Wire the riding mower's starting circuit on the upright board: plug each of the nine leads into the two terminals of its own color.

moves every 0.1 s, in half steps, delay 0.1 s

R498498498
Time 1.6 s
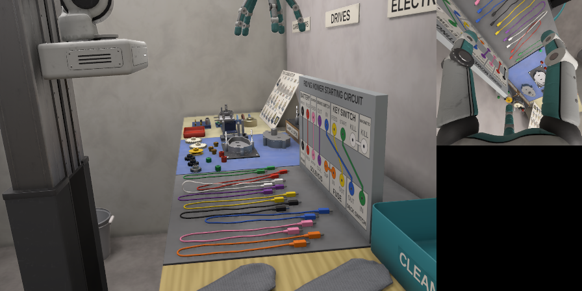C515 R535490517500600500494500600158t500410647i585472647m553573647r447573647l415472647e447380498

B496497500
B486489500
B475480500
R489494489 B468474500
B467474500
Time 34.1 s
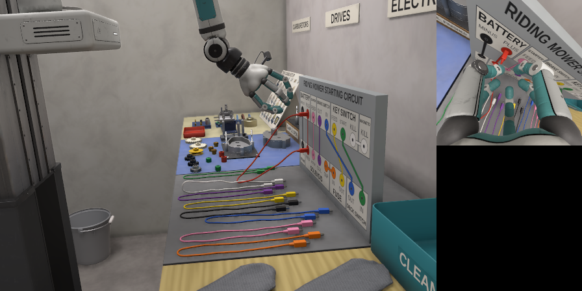C515 R545545526573569499477523405037t500473646i525492647m515521646r485522646l475492646e475405512

R496558420499500512500
R496558420499500512500
R496558420501500512500
R494558420501500512500
R496558418499500512500
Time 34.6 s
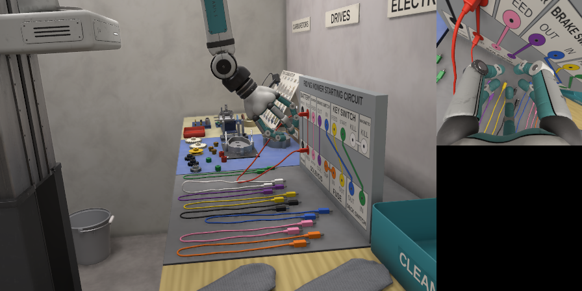C515 R545562505564577499474521406037t500473646i525492647m515521646r484522646l475492646e486415498

R496558418499500510500
R496560422499500510500
R496562428499500512500
R497564438499500510500
R498566460502500508500
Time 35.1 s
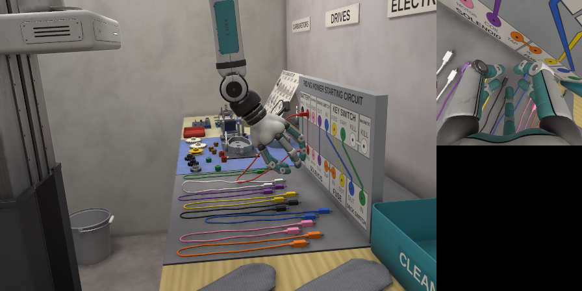C515 R545580484556583499473517405037t500473646i525492647m515521646r484522646l475492646e493429482

R499562482
R498544494500500502500
R496524498
R496508500
hold
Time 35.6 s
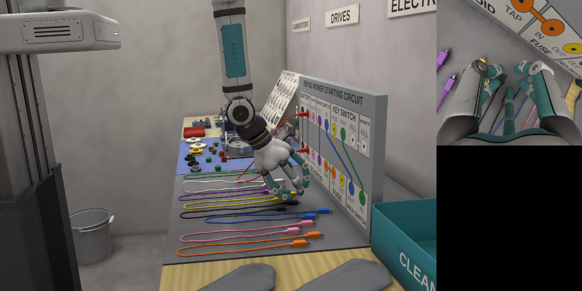C515 R544593480553585499472517405037t500473646i525492647m515521646r484522646l475492646e495439480

hold
hold
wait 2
R524508499
R544518502
R532520502
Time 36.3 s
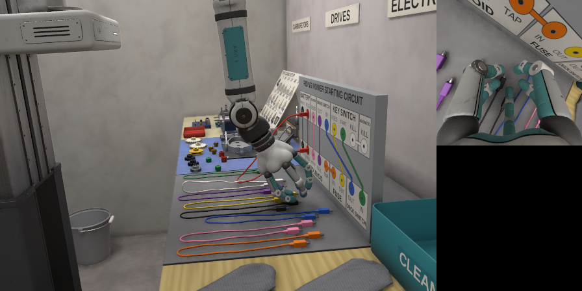C515 R549595480553585499472517406037t500473646i525492647m515521646r484522646l475492646e495442480

R506516500
R482510499500496494500
R468502498499492488500
R466500496499490486500l499500500
R472500496501492486500
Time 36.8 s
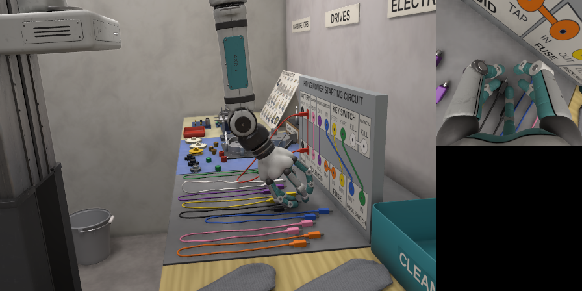C515 R546597481559581501478518404036t500473646i525492647m515521646r486521646l475492646e495445479

R482500497r498501501
R492502498500498498500
Rr495502502
Rr495502501
Rr495502501l498501501
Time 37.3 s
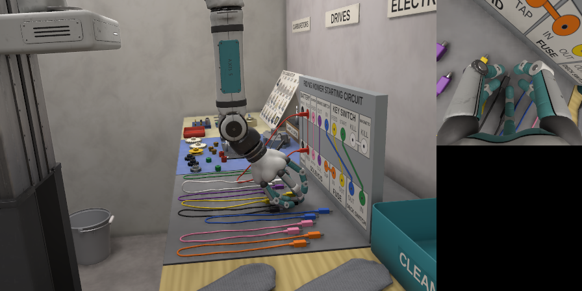C515 R544597480561579503481518404037t500473646i525492647m515521646r485521646l475491646e495446478

R496500500t500503500i497501500m499498500r501497500l502501500
R496502500t500507500i493502500m497495500r504494500l505502500
R496504498t500510500i490503500m495492500r506491500l508503500
R496504498t500505500i495502500m496495500r502496500l503502500
R498504498t500505500i495502500m497496500r499500500l498501501
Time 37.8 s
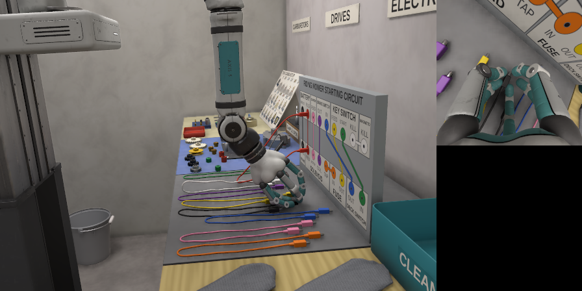C515 R544598480561579503481519404022t500482647i518494647m512515646r490516647l482492646e496447478

Rt500502499i496501498m498498499r501496498l502503499
R500502498t500509495i486504492m492490493r508487493l512506494
Rt500516489i477507483m486481484r514478484l523510485
R500490498t500520486i473509479m483477479r517473477l528512478
R498472500r514474478l525514480
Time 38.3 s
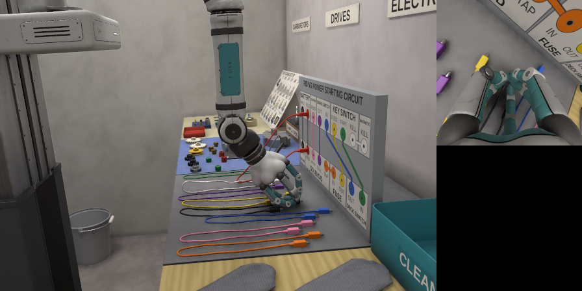C515 R544598480561579503481519404006t500490642i507497641m505507641r496513644l488492643e495447478

R498452500m487482483
R498436498t500515490l523514481
R498444498t500510493i486505489m491487489r509480485l517512487
R498472498t500508495i488504492m492489492r507482488l514511489
Rm492489491r507481487
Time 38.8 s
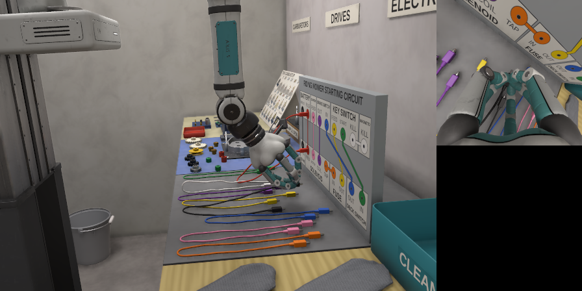C515 R544586480561579503481519404006t500490642i507497641m505508641r496513644l489492643e494435478

Rl514512489
hold
hold
R468492498500500498500
R434486496
R410480495
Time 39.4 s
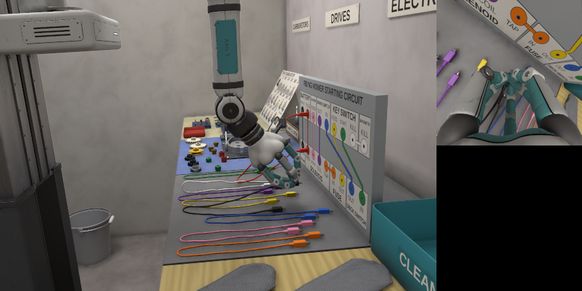C515 R541586480562579503481519404006t500490642i507497641m505508641r496513644l488492643e494435478

R400478499502500498500
R399476511t500510493i486505489m491488489r508479485l516513487
R405472525500502498500t500512492i483506487m490485487r510477482l518514485
R410468541t500514490i480507484m488483484r512475479l521515482
R415466553500500496500t500515490i479507483m487482483r513474478l522516481
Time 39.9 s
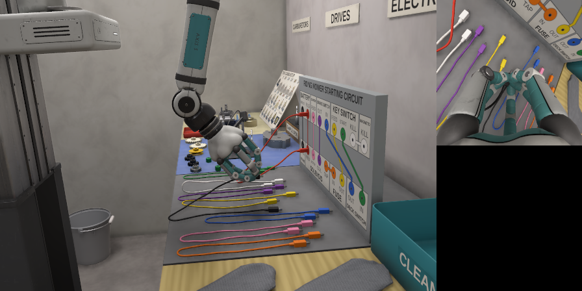C515 R513578483563578503480520404006t500490642i507497641m505507641r496513644l488492643e493429485

R425464562r512474478
R436464567500500498500
R460464578
R483464589500500498500
R499464596
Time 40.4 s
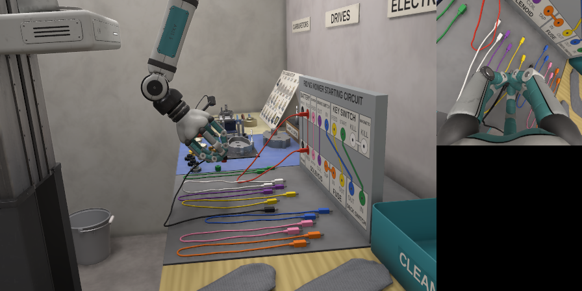C515 R497569503564576503481520404005t500490642i507498641m505507641r496513644l489492643e482422516

R505464596500502498500i480507484
R507464599
R507464599500500498500m488483484l521516481
R517464589500500498500r511474479
R534464576500500498500
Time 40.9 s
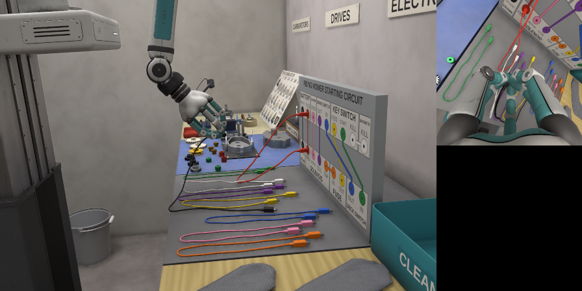C515 R499559530566575502480520404005t500490642i507498641m505508641r496513644l488492643e462409535

R559466555500500498500
R582468537
R595468525502500498500l521517482
R597470523500500496500
R595472523500500496500
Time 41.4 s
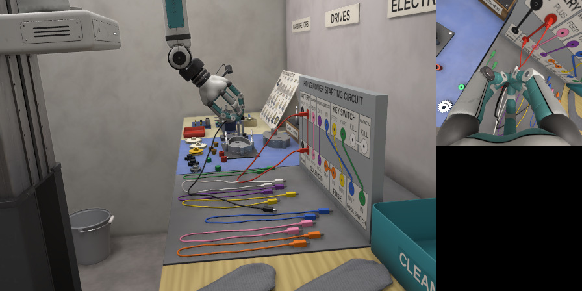C515 R519550543567574502480521404005t500491642i507498641m505508641r496513644l488492643e463404529

R591482521
R577512514500500498500
R562546509
R548574505500500496500i481506484
R538590502
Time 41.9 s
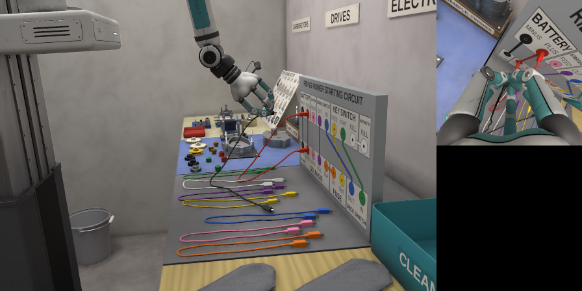C515 R541555549569573502481521404005t500491642i507498641m505508641r496513644l488492643e472415527

R534596500
R536590498502500496500l520517482
R538570498
R540546500
R532520500
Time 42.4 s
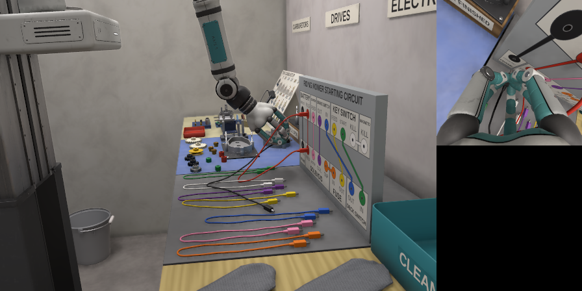C515 R553578550570571502481522404005t500491642i507498641m505508641r496513644l488492643e480438528

R520504497500500500500r511473478
R508498498
Rl520518481
hold
R498496498
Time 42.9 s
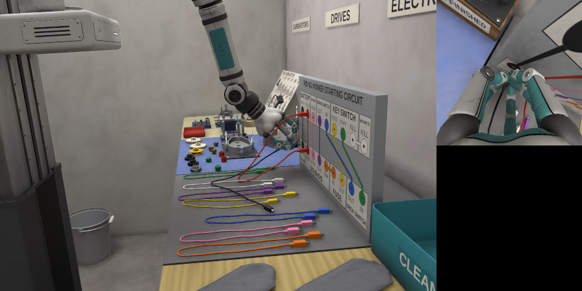C515 R557579550570571502481522404005t500491642i507498641m505508641r496513644l488492643e480440527

hold
Rr510473478l520518482
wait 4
R502498498500502500500
R506498498500504502500l520519482
R506498500
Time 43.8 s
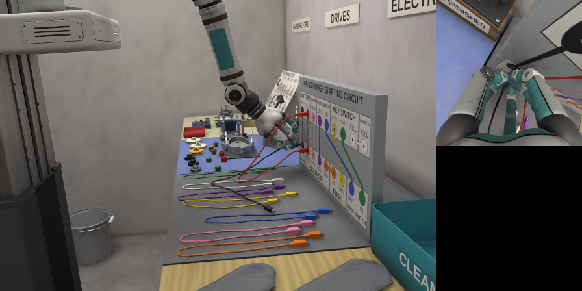C515 R558579550570572501479521405005t500491642i507498641m505508641r496513644l488492643e480441527

R506498498
R506498498
R508496498
hold
hold
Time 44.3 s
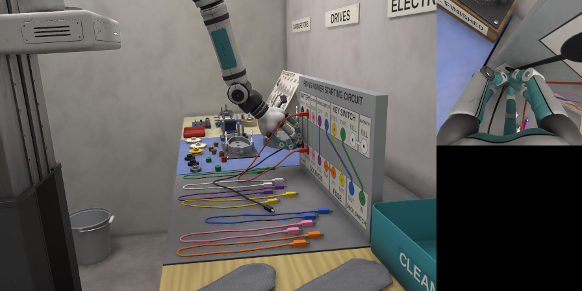C515 R559580550569572501479521405005t500491642i507498641m505508641r496513644l488492644e481441527

hold
R504498498t500517488i477507480m486479480r513469473l524520477
R506498498500500496500t500521484i472509474m483476474r515466467l528522471
R508496498t500521483i472509473m482475473r518468467l532516469
R508498498500500494500m482475472r518467466l532516468
R508498498
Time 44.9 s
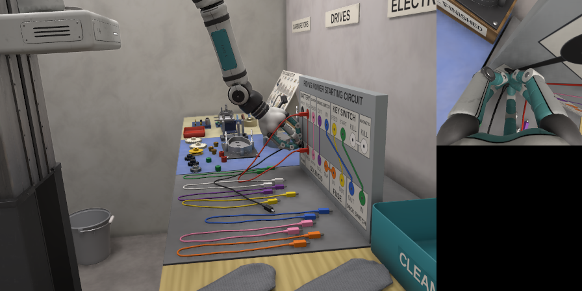C515 R560580550571570500479522405004t500492641i506499640m505508641r496513644l489492643e481442527

R510498501500500494500
R514498499
R516496499502500496500
R514496501
R516496501
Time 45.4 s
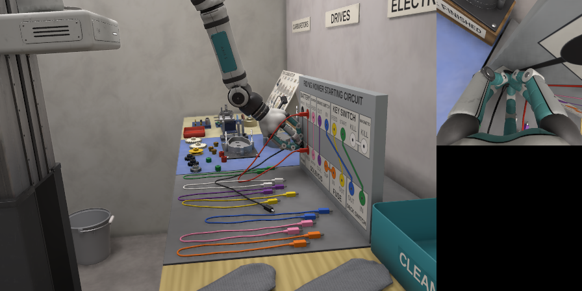C515 R561580550572569501480522405004t500492641i506499640m505508641r496513644l489492643e481444527

R518496501
R520496499500500496500
R516496499501500488500
R510494501501502480500
R508494500
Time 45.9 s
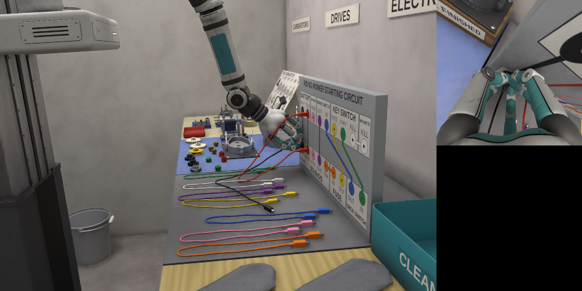C515 R561580550577564500481524405004t500492641i506499640m504508641r496513644l489492643e481446528

R506494500502500494500
hold
R506494498500500496500
hold
Rl531517469
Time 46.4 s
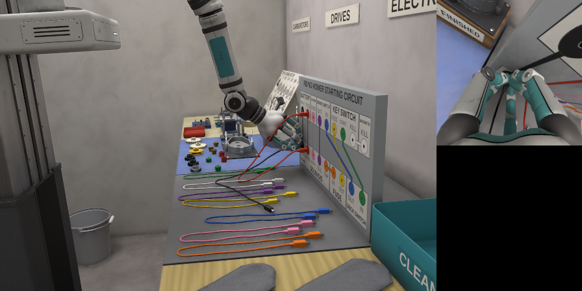C515 R561580550578562501482524405004t500492641i506499640m505508641r496513644l489492643e480446528

Ri473508474m483475473r518468467l531516470
R502494498t500512490i482505484m488482483r513476478l523512480
R500494500t500495500i502499499m500499498r500494495l503505496
R498494500t500483505i518494506m510512505r490508502l488499503
Rt500483505i519494506m511514506r488510503l485499504
R498494498i519494506r488510503l484499504
R500490498i519494506r491506502l491500502
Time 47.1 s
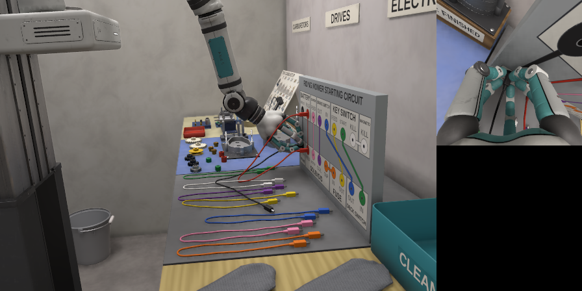C515 R560580550579561501482525405034t500475646i515495642m514519646r486521646l476491646e480446528

R500488498i519494507r497501501l497501501
R498486498i519494506r500499500l501501500
R490480497i518494506
R480474499i517494505r502499500
R464468498502506502500r501499500
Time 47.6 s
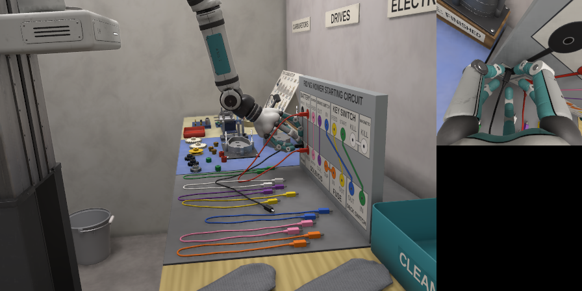C515 R557576550579561501482525405039t500473647i530490648m516521647r483522647l474492647e479442529

R446462497502512504500i508497502
R432448496502516506500i495502498
R426434496504518506500i490503497
R432422494504520506500i489503497
R441420489504520508500
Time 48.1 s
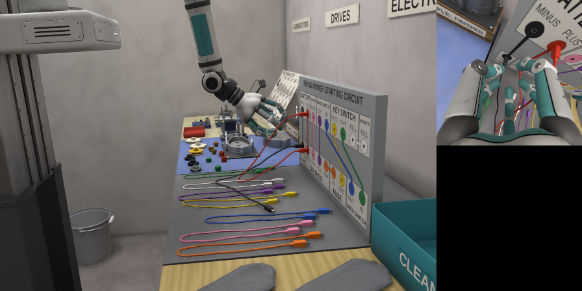C515 R540561549576565491467526409038t500473647i529490647m516521647r484522647l474492647e470423534

R453432473504520508500
R465450450502522506500
R478472425502522506500
R487490405504520506500
R490498397504520506500
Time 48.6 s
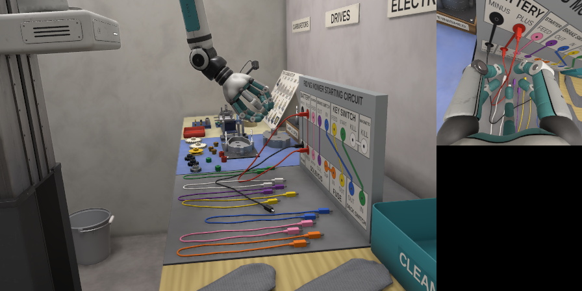C515 R532550533568570480449526418038t500473647i526491647m516521647r484522647l474492647e467408527

R490498397504520506500
R488498397504520506500
R488496395502520506500
R490498395502520508500
R490498397504522508500
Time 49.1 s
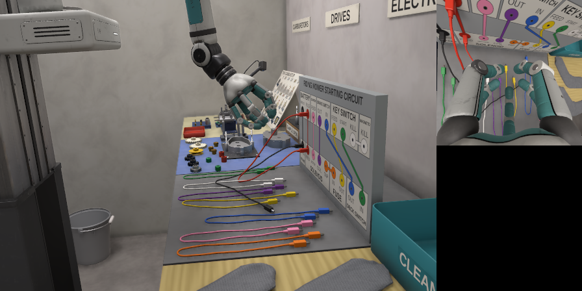C515 R530550507560575471434525429038t500473647i526491647m516521647r484522647l474492647e472404516

R490498397504520506500
R490498397502520506500
R489502401502520506500
R491510409504520506500
R494536434504520506500
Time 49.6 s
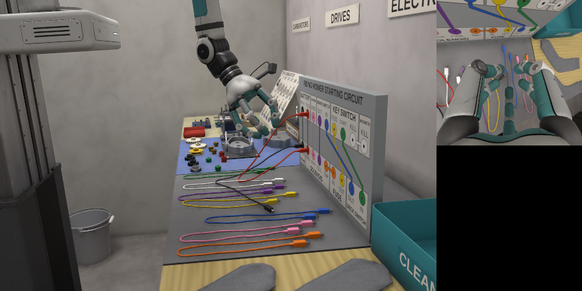C515 R527551477547580462419522446038t500473647i526491647m516521647r484522647l474492647e479401496

R496562462504520506500
R499582484502520506500
R498594496502520506500
R498600500504520506500
R498598500504518504500
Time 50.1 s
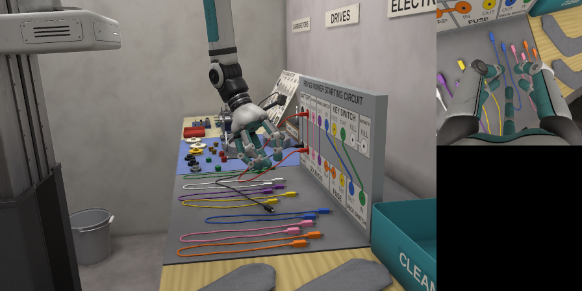C515 R527572472535583457410518461038t500473647i526491647m516521647r484522647l474492647e487417495

R498588498502512504500
R498574498502508502500
R498550498
R498528498
hold
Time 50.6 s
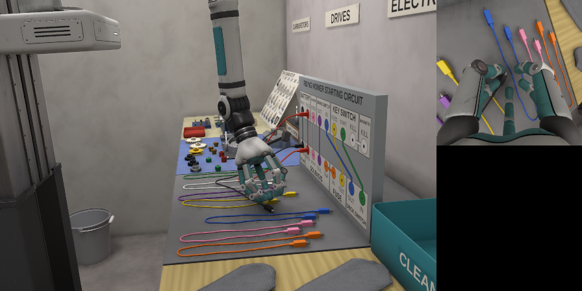C515 R527593472529585455406516470038t500473647i526491647m516521647r484522647l474492647e493439497

hold
R498498500
hold
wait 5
R509508484500498500500
R517518473500496500500
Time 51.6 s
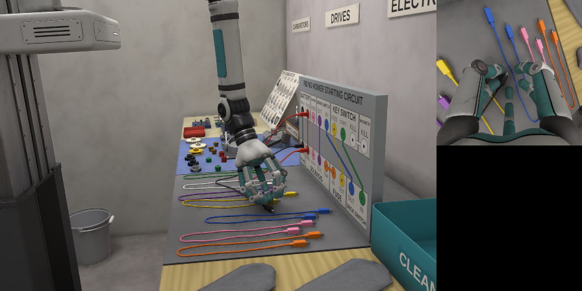C515 R527593472529585456406517469038t500473647i526491647m516521647r484522647l474492647e493439497

R511520477502496500500
R502514492500498500500
R491508510496500498500
R485504519490500493500
R483500519488500491500
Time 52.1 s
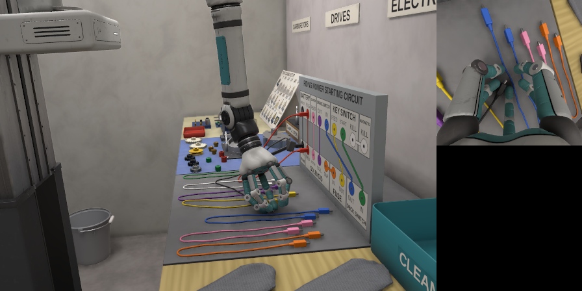C515 R529597469531584455407516467038t500473647i526491647m516521647r484522647l474492647e494444494

R485500515490500491500
R492500508494500496500l496501501
Rl495501501
Rl495501501
Rl495501501
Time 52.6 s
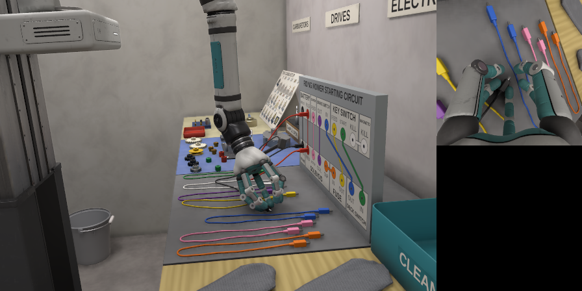C515 R527597473535579450408519466038t500473647i526491647m516521647r484521646l476491646e493446501

hold
Rl495501501
hold
hold
R496500498
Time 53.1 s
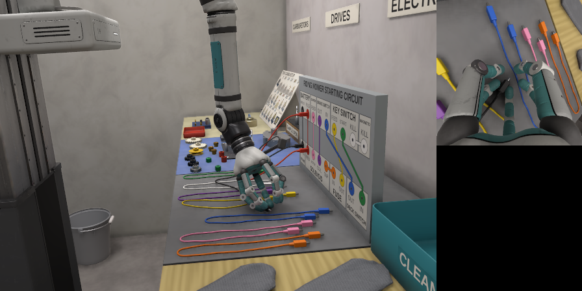C515 R527597473535579450408519466038t500473646i526491647m516521647r484521646l474492646e493446501

hold
hold
R496496500r499501500l496500501
R496492502498500500500
R496494504
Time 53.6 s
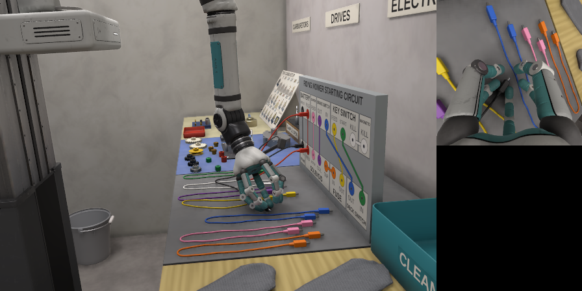C515 R526597473535579450408519466038t500473646i526491647m516521647r484522646l473492647e492446501

R496500504l501500500
R496504502l502500500
R496504500
R498502498
Rl499500500
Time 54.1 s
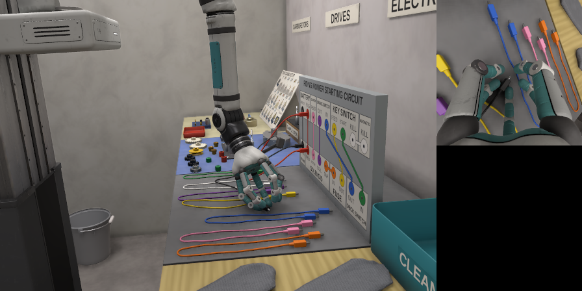C515 R526597474535579449408519466038t500473646i526491647m516521647r484522646l475492646e492446502

hold
Rr500500501
Rl498500501
R496502500t500503500i497502500m498497500r501498500l502501500
R494504504t500507500i493503500m496494500r503496500l506502500
R494504504t500510500i490503500m494492500r504493500l508503500
R496504502t500505500i495502500m496496500r502496501l503502501
R496504500t500505500i494502499m496495499r499500500l504502500
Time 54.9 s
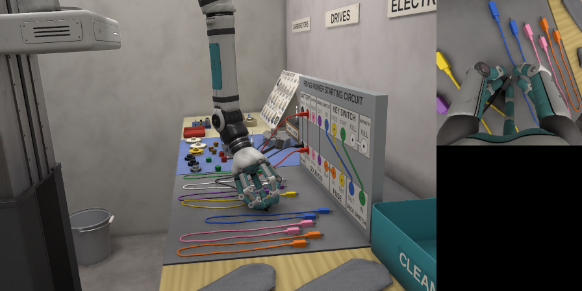C515 R525598475535579449408519466024t500481647i519494647m512516647r489518647l481493647e492447503

R498504498t500502499i496501498m497496498r501496498l503502498
Rt500510495i486504492m492488492r507488493l513506492
R498500496t500517489i477507484m486480484r513478485l523510484
R498488498t500519486i474509479m484478479r515474479l528512478
R498472498t500513491i481507485m488483484r511478483l522512483
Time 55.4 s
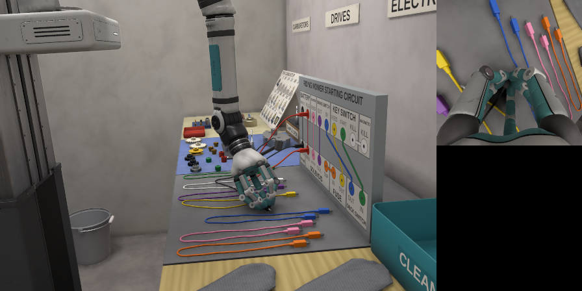C515 R525598475535579449408519466007t500490643i508497642m505507642r495514644l488492644e492447503

R498454498t500514490i480507484m487482482r511477481l524513480
R500438498i480507484m486481482l524514480
R498444498i479507483
R498472498l524514479
hold
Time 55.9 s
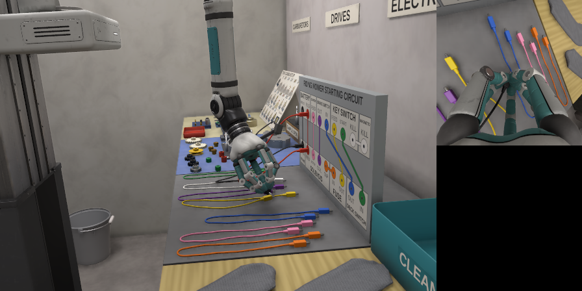C515 R525587475535579449408519466005t500490642i508497641m505507642r496513643l489492643e491436503

hold
hold
R468486498500494500500r511477481
R438474499500488498500
R421466514500482496500
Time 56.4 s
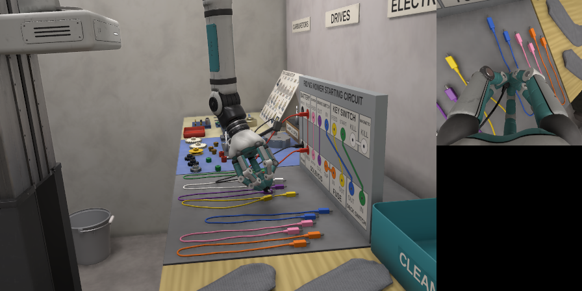C515 R521584475537579450409519463005t500490642i507497641m505507642r496513643l489492643e490432504

R416462531498480498500
R421458550498480498500
R430458564498480496500
R444460575498480498500
R459460582498480498500
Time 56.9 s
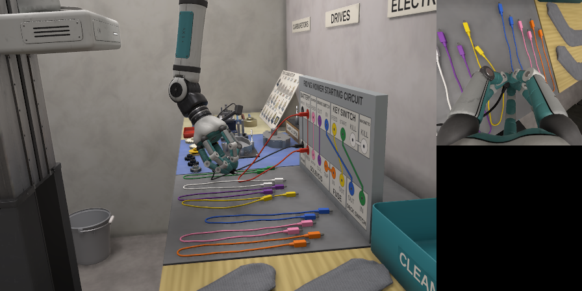C515 R501573488548577457418521446005t500490642i507497641m505507642r496513643l489492643e479423523

R481462589498480498500
R497466594498480498500r510476481
R503466598500480498500
R505466600500480498500
R507466601498480498500
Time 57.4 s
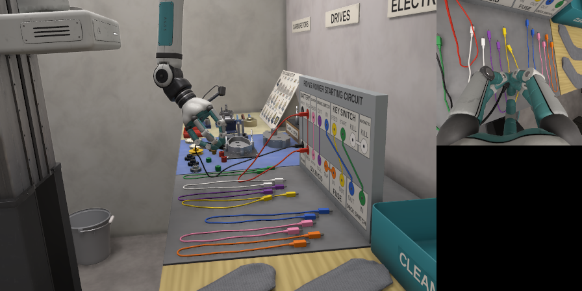C515 R497565512556575465429522433005t500490642i507497641m505507642r496513643l489492643e465416536

R509466597498480496500
R521464585500480496500
R540466568500480498500
R568468548500480498500
R588468533500480498500
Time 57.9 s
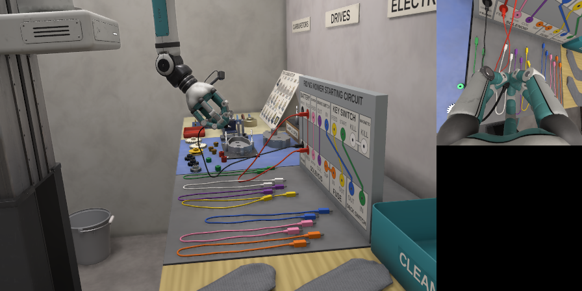C515 R505555538564573477446522419005t500490642i507497641m505507642r496513643l489492643e456408539

R597470525498478496500l524515479
R597470523498478496500
R597472523500480496500
R597478521500480496500
R597498513500480496500
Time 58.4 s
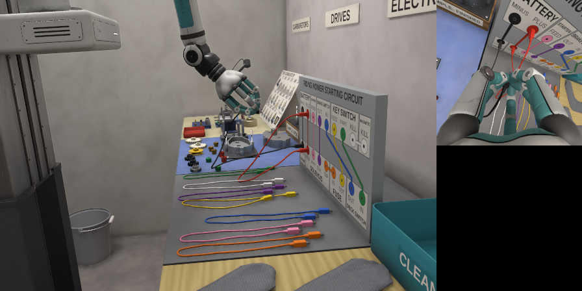C515 R532547547570571489463523410005t500491642i507497641m505507642r496513643l489492643e465407530

R596514507500480498500
R584520503500484498500r509476481
R570514500500490498500
R546506501
R524500499500498498500
